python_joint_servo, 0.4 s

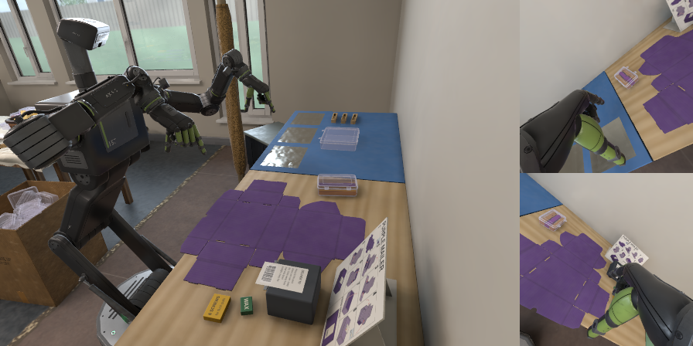R joints 107 39 -80 126 76 -97 84, 414 -101 314, 0 0 -100, 100 0 0, 72, tips 15 -12 123, 16 105 124, 6 44 79, -10 39 70, -22 39 64. L joints 49 57 -11 109 60 -102 22, 477 378 289, 0 0 -100, -100 0 0, 72, tips 15 12 123, 16 -105 124, 6 -44 74, -10 -40 66, -21 -39 60. Torso joints 420. Base. Camera 904 -820 658, -31 83 -46, 95 31 -8
right.servo_j([1.864, 0.686, -1.388, 2.192, 1.323, -1.691, 1.468])
right.gripper.move(0.072)
right.move_thumb(0.015, -0.012, 0.123)
right.move_index(0.016, 0.105, 0.124)
right.move_middle(0.006, 0.044, 0.079)
right.move_ring(-0.010, 0.039, 0.070)
right.move_little(-0.022, 0.039, 0.064)
left.servo_j([0.858, 1.001, -0.192, 1.897, 1.053, -1.788, 0.386])
left.gripper.move(0.072)
left.move_thumb(0.015, 0.012, 0.123)
left.move_index(0.016, -0.105, 0.124)
left.move_middle(0.006, -0.044, 0.074)
left.move_ring(-0.010, -0.040, 0.066)
left.move_little(-0.021, -0.039, 0.060)
torso.move(0.420)
base.move(0.000, 0.000, 0.000)

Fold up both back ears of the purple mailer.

right.servo_j([1.781, 0.746, -1.419, 2.175, 1.222, -1.566, 1.314])
right.gripper.move(0.050)
right.move_thumb(0.015, -0.001, 0.126)
right.move_index(0.016, 0.095, 0.126)
right.move_middle(0.006, 0.044, 0.074)
right.move_ring(-0.010, 0.040, 0.066)
right.move_little(-0.021, 0.039, 0.059)
left.servo_j([0.815, 0.955, -0.219, 1.880, 1.037, -1.696, 0.309])
left.gripper.move(0.050)
left.move_thumb(0.015, 0.001, 0.126)
left.move_index(0.016, -0.094, 0.126)
left.move_middle(0.006, -0.044, 0.073)
left.move_ring(-0.010, -0.041, 0.065)
left.move_little(-0.021, -0.039, 0.059)
